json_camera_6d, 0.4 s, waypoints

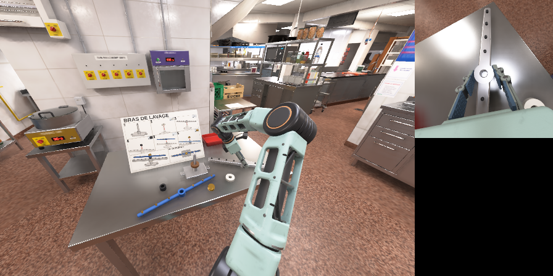R 210 136 794, 54 70 47, 10 50 -86, 48. Base. Camera 551, 0 -86 -51
{"arm": {"position": [0.210, 0.136, 0.794], "rotation": [0.834, -0.513, -0.202, 0.099, 0.500, -0.860], "gripper": 0.048}, "base": [0.000, 0.000, 0.000]}

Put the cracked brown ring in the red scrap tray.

{"arm": {"position": [0.210, 0.136, 0.795], "rotation": [0.834, -0.514, -0.201, 0.100, 0.499, -0.861], "gripper": 0.070}, "base": [0.000, 0.000, 0.000]}
